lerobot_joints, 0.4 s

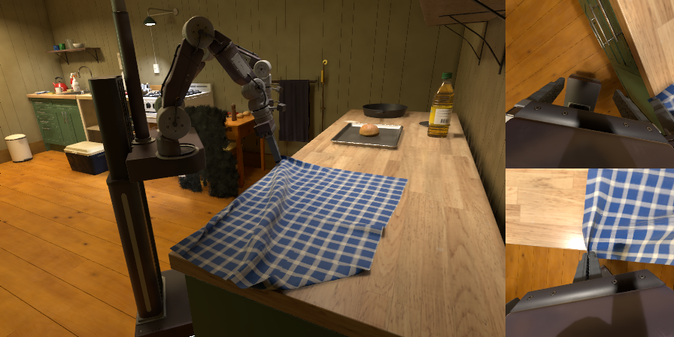R joints -4 17 128 -25 22 53, 418 -208 937, 27 -14 -95, -46 -89 0, 3. L joints -27 33 84 0 63 27, 438 -4 983, 0 0 -100, 0 -100 0, 110. Torso joints 639. Camera 52 -1214 1297, 24 90 -35, 96 -28 -5
{"right_j1.pos": -3.6, "right_j2.pos": 16.5, "right_j3.pos": 127.9, "right_j4.pos": -25.3, "right_j5.pos": 22.1, "right_j6.pos": 53.0, "right_grip.pos": 2, "left_j1.pos": -26.9, "left_j2.pos": 32.9, "left_j3.pos": 83.8, "left_j4.pos": -0.1, "left_j5.pos": 63.4, "left_j6.pos": 27.0, "left_grip.pos": 100, "t1.pos": 639.5}

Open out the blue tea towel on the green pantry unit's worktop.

{"right_j1.pos": -4.4, "right_j2.pos": 16.5, "right_j3.pos": 128.5, "right_j4.pos": -25.5, "right_j5.pos": 21.5, "right_j6.pos": 53.9, "right_grip.pos": 30, "left_j1.pos": -26.9, "left_j2.pos": 32.9, "left_j3.pos": 83.8, "left_j4.pos": 0.0, "left_j5.pos": 63.4, "left_j6.pos": 26.9, "left_grip.pos": 100, "t1.pos": 639.5}
